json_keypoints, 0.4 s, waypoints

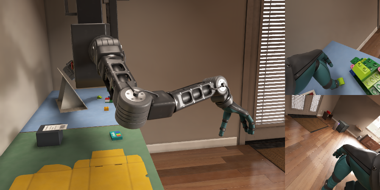R 506 -406 927, 0 0 -100, 100 0 0, 96, tips 15 -12 123, 21 106 124, 4 106 125, -13 107 122. L 125 901 935, 1 1 -100, -38 -93 -1, 32, tips 15 -15 124, 15 -79 125, 7 -44 74, -10 -40 65. Base. Camera -94 -1312 1334, 24 94 -23, 97 -25 -3
{"right": {"points": [505.9, -406.1, 1046.5, 447.9, -406.1, 926.5, 563.9, -406.0, 926.5], "thumb": [15.0, -12.1, 123.1], "index": [21.1, 105.7, 124.2], "middle": [4.0, 106.3, 125.3], "ring": [-12.5, 106.7, 121.6]}, "left": {"points": [123.9, 900.2, 1055.5, 114.8, 877.3, 935.2, 134.3, 925.1, 935.7], "thumb": [14.7, -14.7, 123.8], "index": [14.8, -78.9, 125.2], "middle": [6.6, -44.0, 74.1], "ring": [-10.3, -40.3, 65.3]}, "base": [0.0, 0.0, 0.000]}

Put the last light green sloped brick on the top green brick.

{"right": {"points": [506.1, -406.3, 1046.5, 448.0, -406.4, 926.5, 564.0, -406.4, 926.5], "thumb": [14.9, -12.0, 123.1]}, "left": {"points": [98.0, 930.3, 953.2, 86.8, 909.1, 832.7, 110.3, 955.4, 833.6], "thumb": [14.8, -14.6, 123.8], "index": [14.9, -79.6, 125.2], "middle": [6.6, -44.0, 74.3], "ring": [-10.4, -40.2, 65.5]}, "base": [0.0, 0.1, 0.000]}
